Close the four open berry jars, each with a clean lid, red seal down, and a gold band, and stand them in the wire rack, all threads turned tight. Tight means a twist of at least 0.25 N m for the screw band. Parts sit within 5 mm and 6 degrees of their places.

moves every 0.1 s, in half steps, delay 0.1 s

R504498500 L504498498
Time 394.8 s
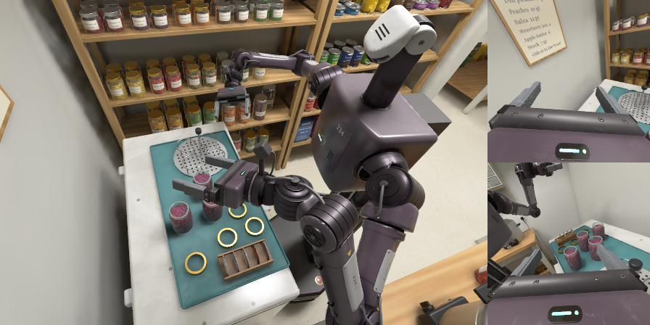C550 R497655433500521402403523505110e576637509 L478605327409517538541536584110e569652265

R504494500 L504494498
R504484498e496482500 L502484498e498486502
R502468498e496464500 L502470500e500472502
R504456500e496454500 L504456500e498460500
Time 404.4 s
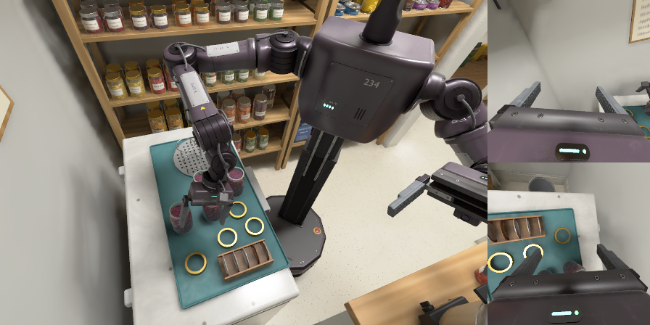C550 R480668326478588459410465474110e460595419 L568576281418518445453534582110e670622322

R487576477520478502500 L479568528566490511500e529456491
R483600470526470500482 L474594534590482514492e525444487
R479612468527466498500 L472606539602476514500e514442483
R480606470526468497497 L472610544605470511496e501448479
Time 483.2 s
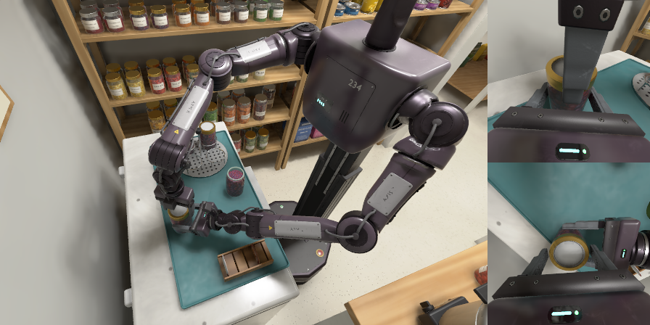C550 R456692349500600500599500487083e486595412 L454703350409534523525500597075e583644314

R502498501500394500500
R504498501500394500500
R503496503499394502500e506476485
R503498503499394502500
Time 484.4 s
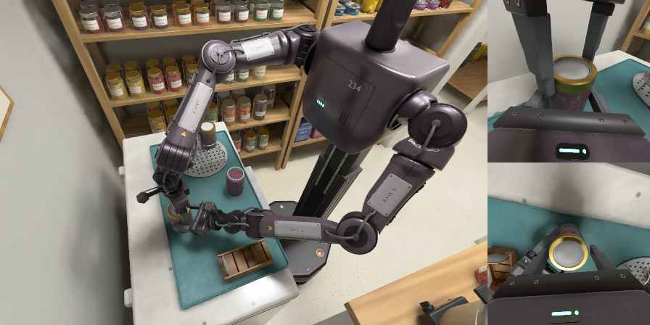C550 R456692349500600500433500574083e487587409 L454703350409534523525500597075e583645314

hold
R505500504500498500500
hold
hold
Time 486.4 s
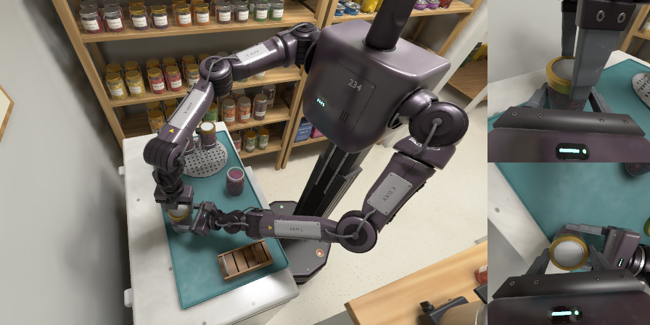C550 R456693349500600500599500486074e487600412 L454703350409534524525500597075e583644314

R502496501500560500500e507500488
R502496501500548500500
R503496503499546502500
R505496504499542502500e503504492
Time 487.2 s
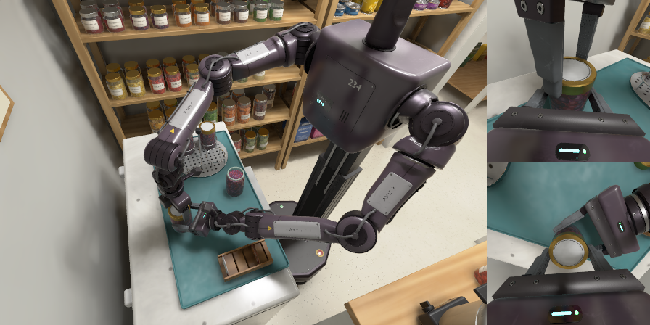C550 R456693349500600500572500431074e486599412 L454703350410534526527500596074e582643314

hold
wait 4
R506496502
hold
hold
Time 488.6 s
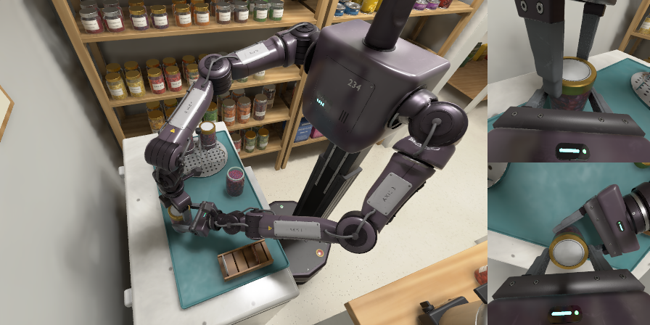C550 R456693349500600500571500430074e486599413 L454703350409534525527500596081e583644314

hold
R504496501
L513492499
L530484494
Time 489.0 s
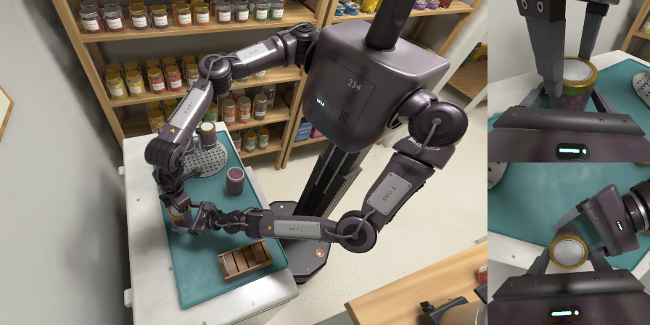C550 R456693349500600500570500429074e486599413 L454703350409534524525500597088e583644314

R503484503500498500500 L548480486508496495500
R505466504 L561476478520488486500
R504446518500488500500e487454517 L562478472539476474497
R505432544499470502500e473424543 L552488470561462461500
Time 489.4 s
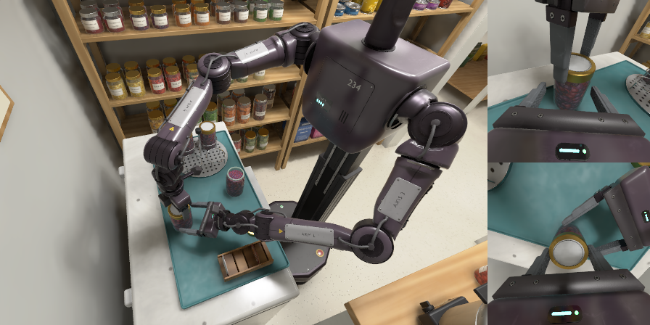C550 R456690349500600500571500430074e485598414 L463699346410538522521492597088e592643307

R503434578500452500500e471426573 L540496472573452452500
R503446608501436498500e475440597 L533500474576446449500
R500462621500426500500 L531500473576440451500
R502478627500424500500 L532500471572436454500
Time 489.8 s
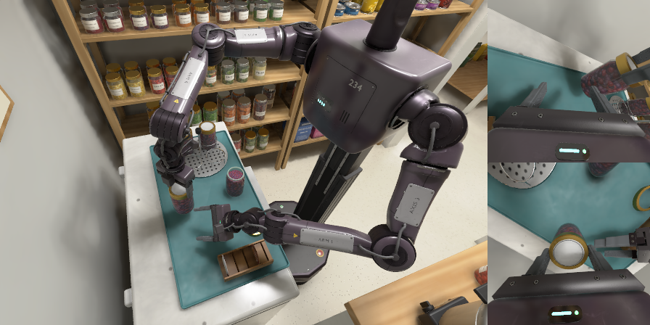C550 R457678364500600500591500458074e479582431 L473698339419556517477443579085e601645305

R504488627500426500500 L533498469568434459497
R505494625500426500500 L535498468564430464500
R504494623500426500500e519484599 L534496470562426470500e503528544
R505494621500426500500e528488593 L533496467558422475500e505530549
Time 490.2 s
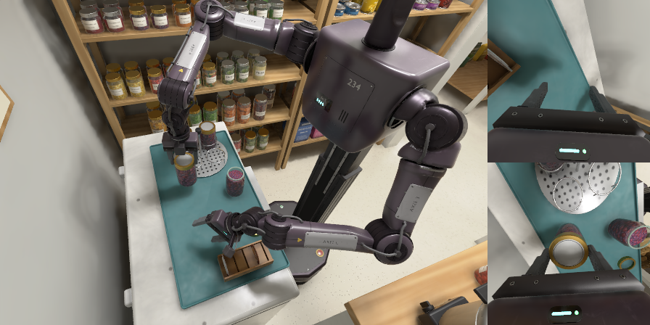C550 R457676393500600499599500515074e480577458 L479698333432572514430431519082e604649311

R504494604500436500500e528496581 L531496467553420479497e507528550
R507494575502454501500e523500553 L531496467549420484500e510526553
R504494540500474500500e512500526 L530496464547418489500
R502494511500490500500 L532494460545416493500
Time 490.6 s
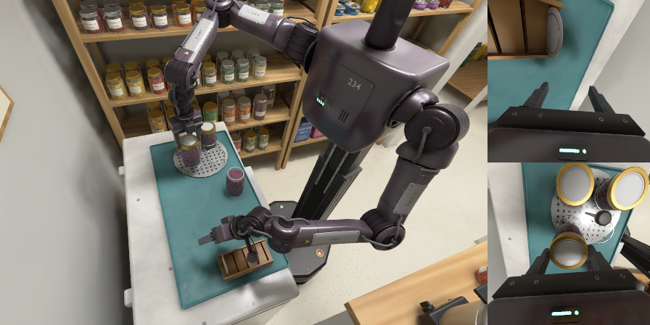C550 R457676415501600499581500558074e486576477 L486697326439579506431450448079e607656322

L532494460541416498500
L531494462537416503500
R504494501 L530494466536416507496
L530492466534416511500
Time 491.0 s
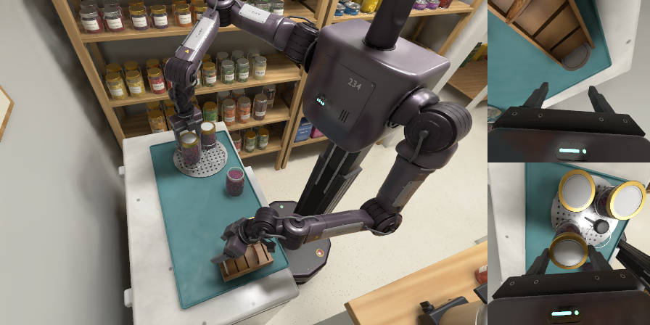C550 R457676417501600499579500562074e487576478 L492696317441580493480476405079e613660334

L527492472526430510500
L521496478518452509500
L512498485511472506500
L505498493503488503500
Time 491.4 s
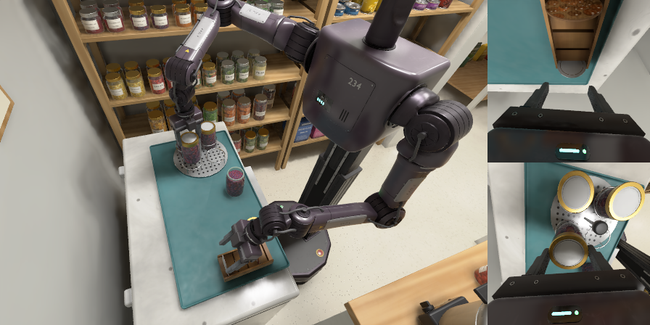C550 R457676417501600499579500562074e487576479 L498695311443579479532498405075e618660339

hold
hold
hold
hold
L504498500
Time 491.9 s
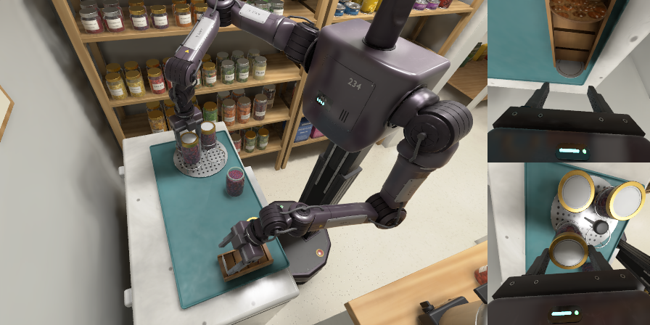C550 R457676417501600499579500562074e487576478 L498695310443579477537500407075e619660339

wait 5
R503492497
hold
hold
R504494500
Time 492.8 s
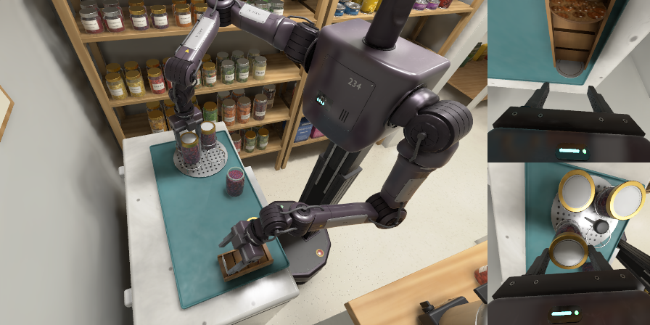C550 R457676417501600499579500562074e487576478 L498695310443579477537499407075e619660339

hold
R504498500 L502500501
R504514500 L499510497
R503532499e493524491 L495522496
R502544501 L493532495
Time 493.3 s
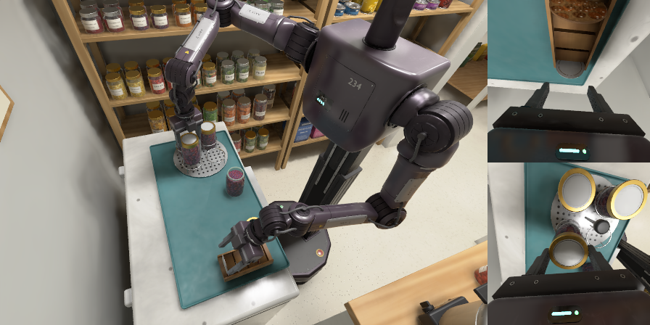C550 R457677417501600499579500561074e486577478 L498696310443579477537499407075e618660339

R502548501 L495538496
R503538499 L497536497502500501500
R504522500 L501530498
R504508500 L503522499
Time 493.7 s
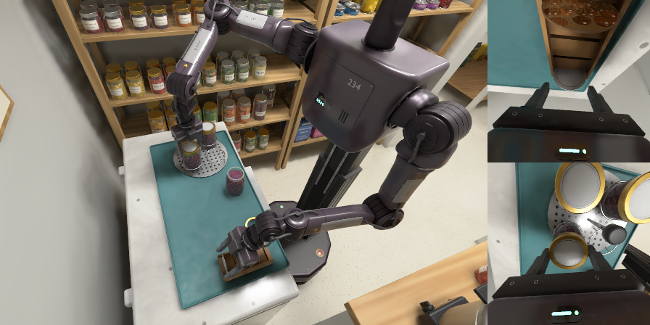C550 R457689417501600499579500561074e485582476 L495704310443579477537500407075e617661338

R504500501 L504514500
R504498500 L504508500
R504500500499500502513 L503506499500500500485
L503504499
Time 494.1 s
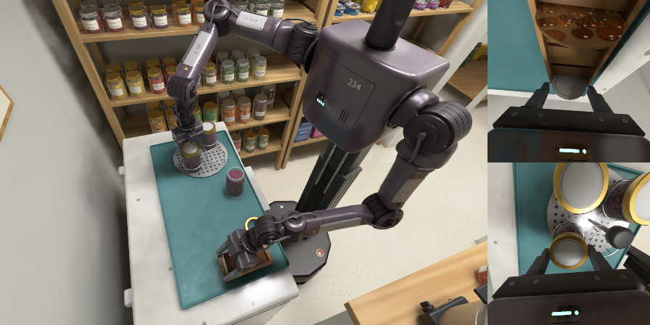C550 R457691417501600499579500562074e484583475 L495708309443579478537500407075e617661339

R502500501500500500500
hold
hold
hold
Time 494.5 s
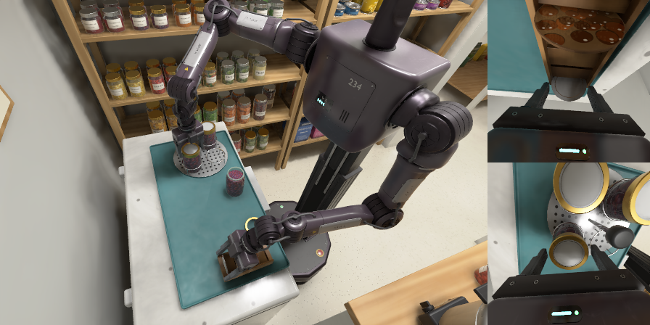C550 R457691417500600499579500562087e484583475 L495709309443579477537500407075e616661338

hold
hold
R502496501 L502496501
R503478499 L502480501
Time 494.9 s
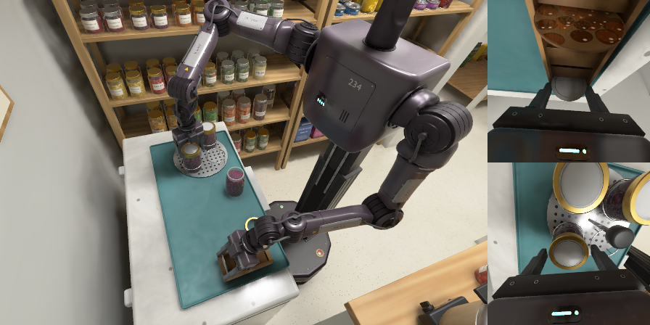C550 R457691417500600499579500562087e484583475 L495709309443579477537500407066e616661338

R506458496499496502500 L503460499500502500494
R516454487498484506500 L504448500494512498500
R529460472498468512500e505496510 L504448501486528497500
R548476450497444520500 L501458503475552493500
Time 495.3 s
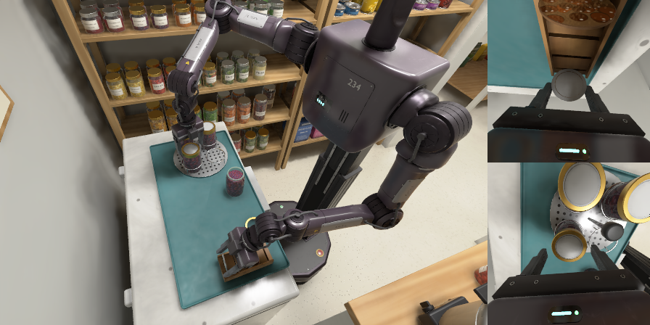C550 R458684416499600498575502566087e486581477 L495702310443579478533498406066e617661338

R567492429496420528500 L501468503466574489500
R575496417496410535500 L499478502461584490500
R579496414496408539500 L501484503460588492500
R581496413496406539500e479496447 L502486507459588496500
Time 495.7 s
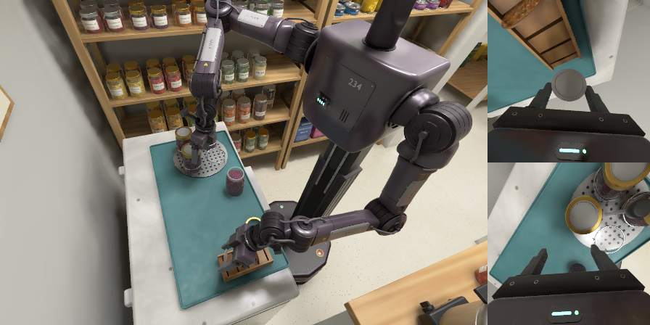C550 R471681401481598490528515595087e485581475 L495694310440579489483473405066e615659332

R586496412500406536500 L504486508458588497500
R588496411508404531500 L504488508458588499500
R593500410514404524500 L503488503458588504500
R594508413522404516500e489490374 L503490503459590506500
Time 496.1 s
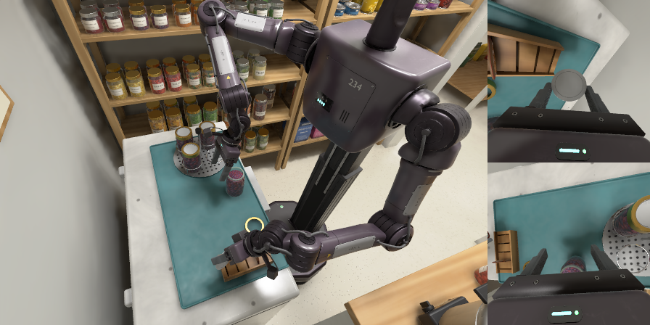C550 R489681382470591472453512588087e480580460 L495691312439579504430449450066e612655319

R591522421527404512500e500490366 L504490506459588508500
R586538429528402510500e512502370 L504488506460588511500
R581554436526402510500e521516378 L504486506461588513500
R573568441524402509500e533522382 L504486508462588516500
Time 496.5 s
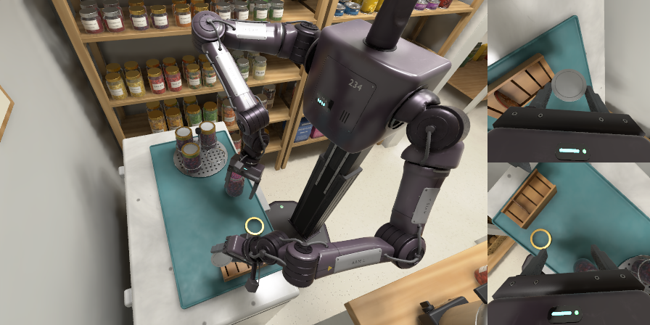C550 R509686364482594471406492532087e480579431 L496690312443580520423440522066e609647306

R566572448523408508500 L504488508461588518500
R551556461515428506500 L504488506463588520500
R535536474509452503500 L504488508466590524500
R516518491504476501500 L505488510467590526500e467456467
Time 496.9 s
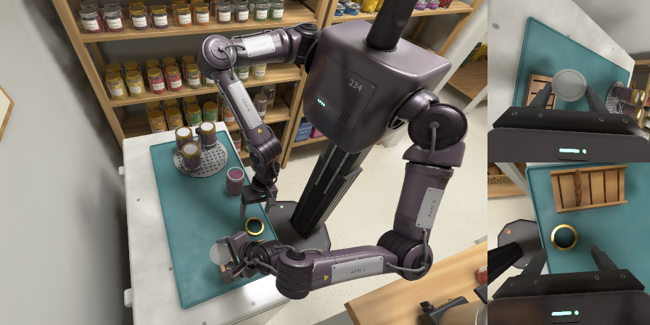C550 R523701351493598479407486465087e488585408 L496687313450580533467447578066e604639298

L505486508466588528500e467454469
L504486506468588529500e464450472
L504488508473586528500e460448475
L503490503480570525500e467450479
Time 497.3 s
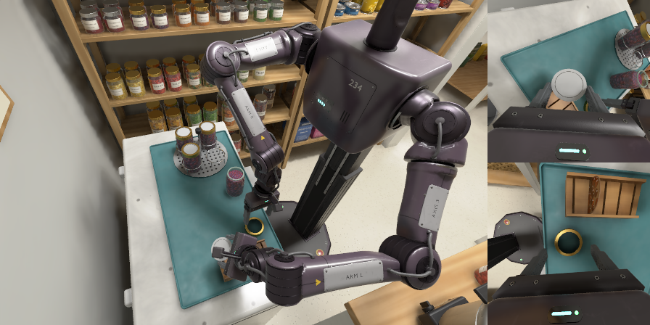C550 R525703350495598480412486455087e489586405 L497685314461581544536469588066e598629291

L504492501486552520500e475454482
L505492504487544517500e476456485
L504494506490542516500e473456488
L502494505490538516500e476458489
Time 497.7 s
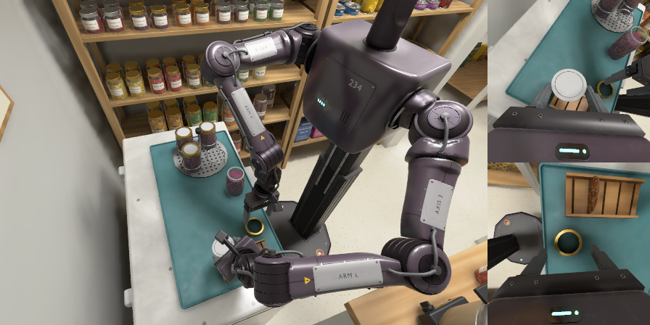C550 R525703350495598480412486455087e489586405 L498683314469581550575489565066e593619287

L503494503491532514500
L503496503495518509500
L501498503499506502500
hold
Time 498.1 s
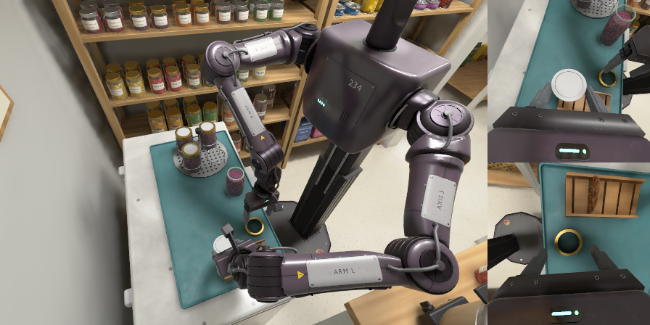C550 R525703350495598480412486455087e489586405 L498682314473581552589500546066e590613285

hold
hold
hold
R500500504 L502498507
R498500506 L501498509
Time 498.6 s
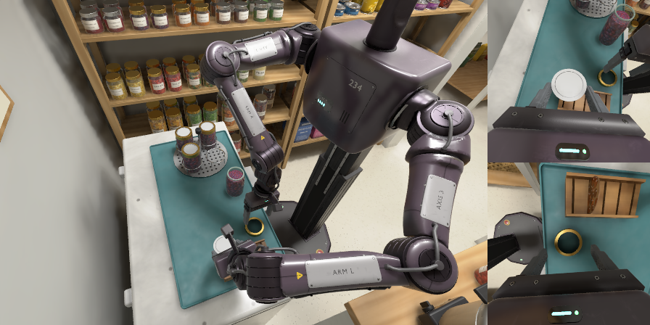C550 R525703350495598480412486455087e489586405 L498683314473581552589500546066e589613285

L500498506
hold
hold
R499518497514500497500
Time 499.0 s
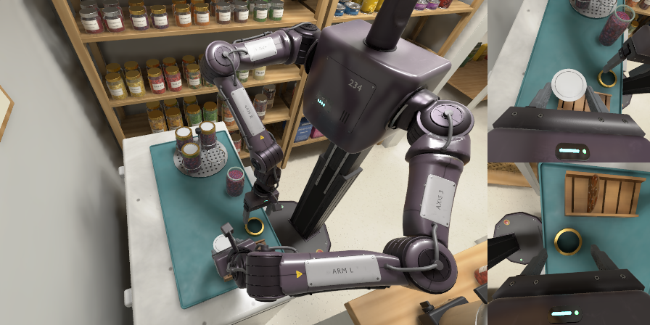C550 R524703350495598480412486455087e489586405 L498683315473581552589500546066e589613285

R498538495525500494500e523538468
R498552493526500493500e526560469 L501498503
R498560495522500493500e525568477
R500546500512500496500e516552491
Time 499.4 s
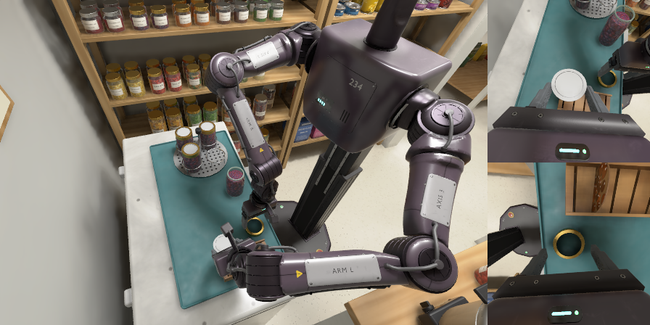C550 R524711349498600495411496454087e493593400 L498682315473581552589500546066e589613285

R500526504e506532502
R500514504e504518501
R499508504499500502478
R501504503
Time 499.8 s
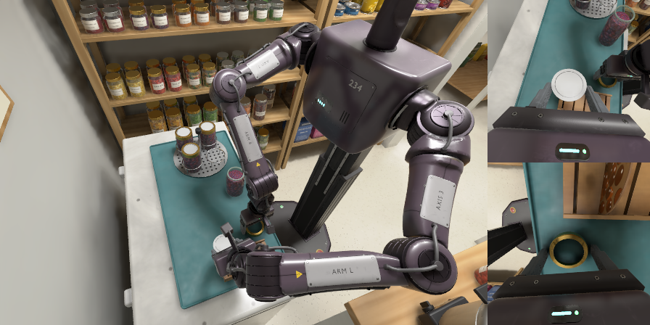C550 R524718349500600500411501454087e495602399 L498682315473581552589500546066e589613285

hold
hold
hold
hold
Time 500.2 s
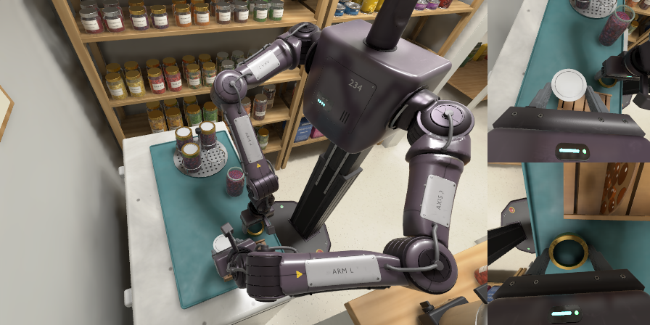C550 R524719349500600500411500454074e496602399 L498683315473581552589500546066e589613285

R499494502
R501478503
R501458503
R501426503
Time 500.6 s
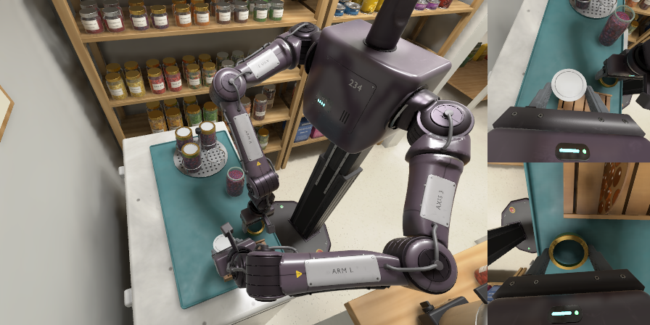C550 R524716349500600500411500454073e495601399 L498682315473581552589500546066e589613285

R500398504
R501386503
R501390503
R501416503
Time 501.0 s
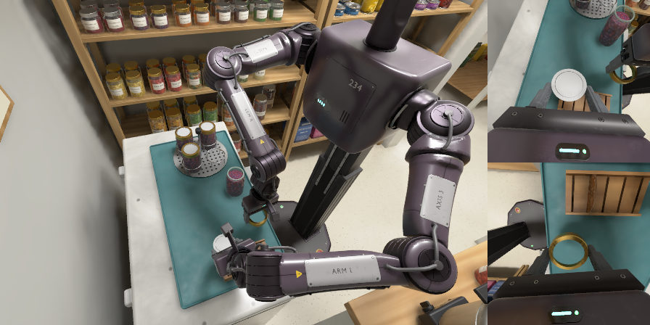C550 R524694348500600500411500454073e491588402 L498682315473581552589500546066e589613285

R500446504
R501474503
R499492502
hold
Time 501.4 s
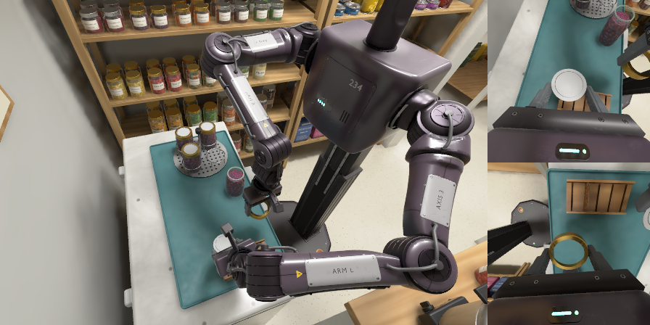C550 R524684349500600500411500454073e490581405 L498682315473581552589500546066e589613285

hold
B500500499
B500500491
B500500477
B500500462
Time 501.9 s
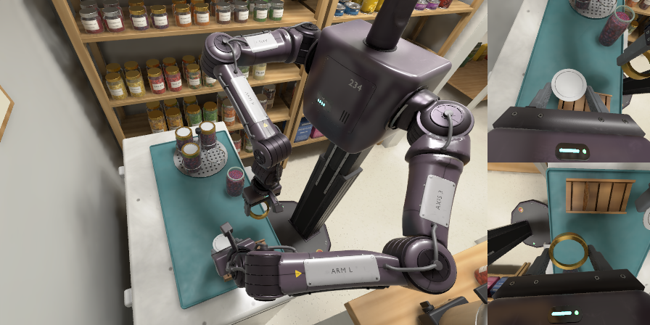C550 R523684349500600500411500455073e490581406 L497682316474581553589500545066e588613285

B500500449
B500500439
B500500433
B500500432
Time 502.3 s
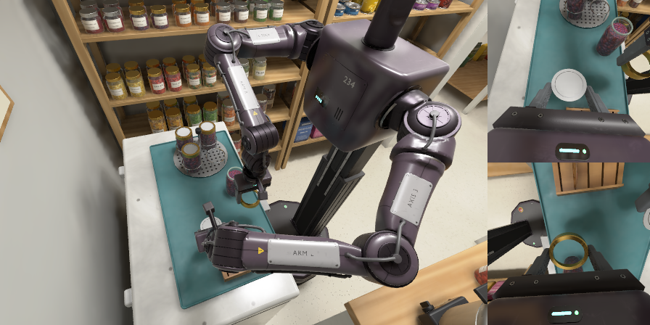C550 R515684361500600500405500468073e491581422 L484683332482581556595499531066e570613288

B500500435
B500500441
B500500452
B500500465
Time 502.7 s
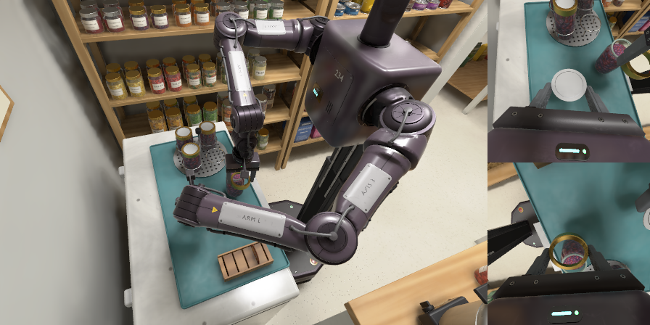C550 R508684379500600500401500488073e496581443 L472682357494581558599499512066e547613296

B500500481
hold
hold
R500488506494482506500 L522498500502494500500 B500500500
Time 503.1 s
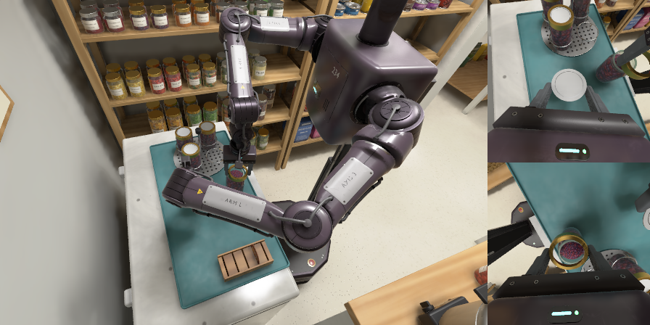C550 R506684386500600500400500495073e499581450 L468682366498581559600499505066e539613300

R495476514487462513500 L546498504502488500500
R492462527482438525500 L577498508504482502500
R490448533481418538500 L603496510508476501500
R491442533486412547500 L617496507508470501500
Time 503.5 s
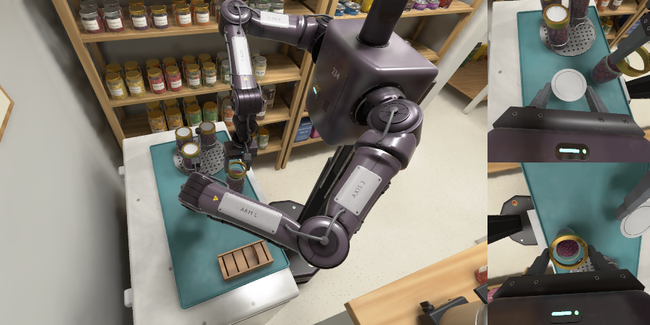C550 R504679388491599491406488468073e499575458 L477683366492580560599500513066e550616293

R490444531492416551500 L619498507508470501500
R492456525497434542500 L617498507508472503500
R493472519500458530500 L607498506508474503500
R495486510501478516500 L581498506506478502500
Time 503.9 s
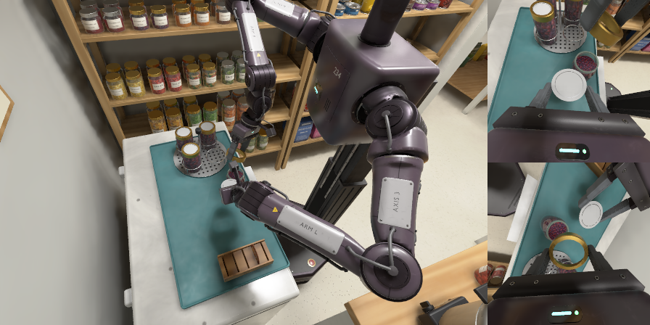C550 R502668394469590471450458424073e502564474 L503682367477576561594500535066e576613280

L553498506504486502500
L526500504502494500500
hold
hold
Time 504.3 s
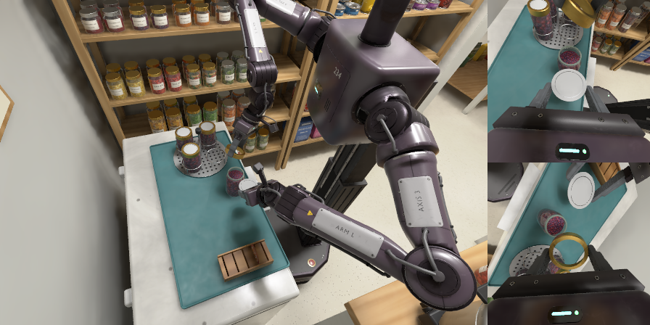C550 R501666395465588468461455419073e503563476 L516682368469574560589499546066e588605276

hold
hold
hold
hold
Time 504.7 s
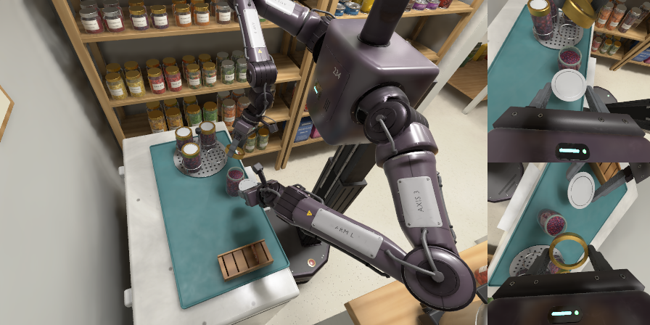C550 R501666395465588468461456419073e503563476 L516682368470574560589499546066e588605276

L502500500
hold
hold
hold
L490502525502500502500
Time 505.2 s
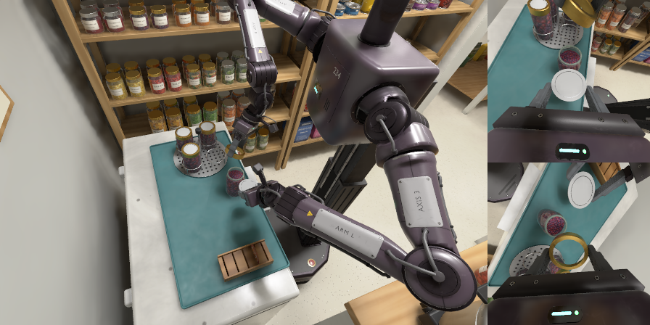C550 R501666395465588468461456419073e503563476 L516682367470574560589499546066e588605276

L476504552506500504500
L460508583510500505500
L450512600511502507500
L462522579508502505500
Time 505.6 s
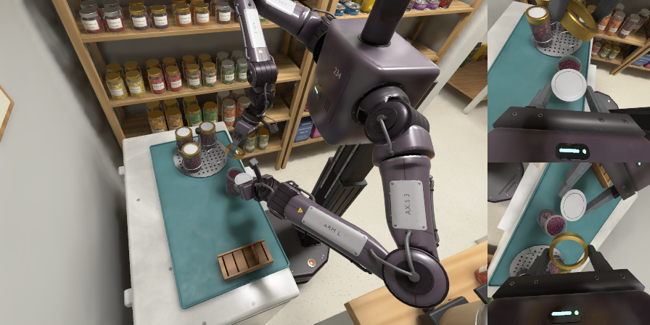C550 R502666395465588468461456419073e503563476 L511684378468570564589499546066e582615280

L481532544
L495530516502498502500
L502520504
L504512500
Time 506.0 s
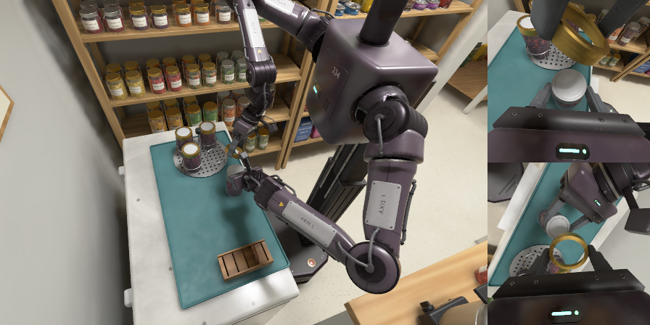C550 R501666396466588468461456419073e503563476 L504690389467567567589499545066e575626287

L502508500
L502506502
L502502502500500500522
L502500502
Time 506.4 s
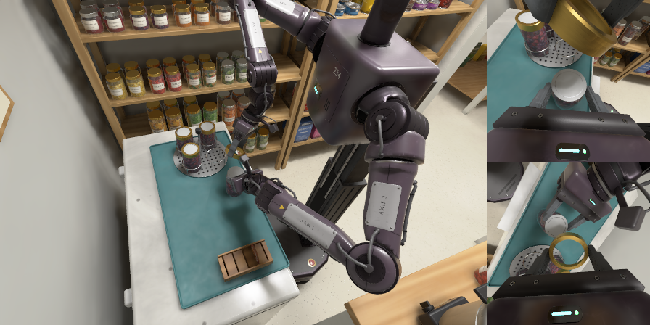C550 R501666395465588468461456419073e503563476 L505692389466566567589499546066e576627287

hold
hold
hold
hold
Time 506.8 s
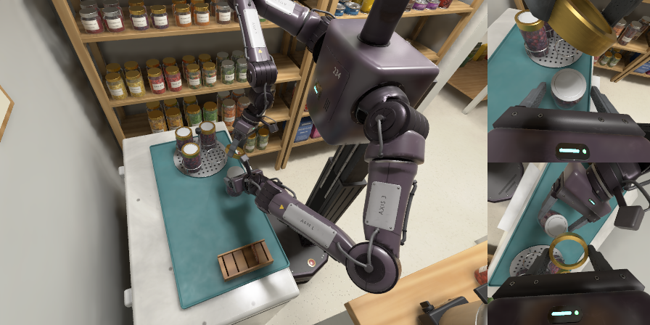C550 R501666395465588468461456419073e503563476 L505692389466566567589499546088e576627287

R502502502502500500500 L500500502502500502500
R504516498508498493500 L499510508515502507500
R507534491513496485500 L497522512529502516500
R511562483524494474500e485524431 L495532514542500523500
